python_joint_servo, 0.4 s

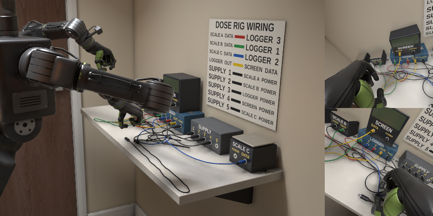R joints 71 38 -93 126 28 -85 108, 438 -75 60, 9 20 -98, 98 -21 4, 10, tips 18 29 106, 17 65 108, 6 43 74, -10 40 66, -21 39 60. L joints 103 42 -85 126 63 -90 101, 458 101 265, 12 -20 -97, -97 -25 -7, 10, tips 17 -29 106, 17 -65 108, 6 -43 74, -10 -40 66, -21 -39 59. Torso joints 455. Base. Camera -401 -1177 504, 65 71 -25, 74 -67 1
right.servo_j([1.235, 0.662, -1.622, 2.191, 0.482, -1.478, 1.880])
right.gripper.move(0.010)
right.move_thumb(0.018, 0.029, 0.106)
right.move_index(0.017, 0.065, 0.108)
right.move_middle(0.006, 0.043, 0.074)
right.move_ring(-0.010, 0.040, 0.066)
right.move_little(-0.021, 0.039, 0.060)
left.servo_j([1.804, 0.731, -1.488, 2.194, 1.107, -1.566, 1.768])
left.gripper.move(0.010)
left.move_thumb(0.017, -0.029, 0.106)
left.move_index(0.017, -0.065, 0.108)
left.move_middle(0.006, -0.043, 0.074)
left.move_ring(-0.010, -0.040, 0.066)
left.move_little(-0.021, -0.039, 0.059)
torso.move(0.455)
base.move(0.000, 0.000, 0.000)

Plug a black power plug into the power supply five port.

right.servo_j([1.185, 0.662, -1.646, 2.158, 0.416, -1.441, 1.888])
right.move_thumb(0.017, 0.030, 0.107)
right.move_index(0.018, 0.065, 0.107)
right.move_middle(0.006, 0.043, 0.075)
right.move_little(-0.021, 0.039, 0.059)
left.move_thumb(0.016, -0.029, 0.106)
left.move_middle(0.006, -0.044, 0.074)
left.move_little(-0.021, -0.039, 0.060)
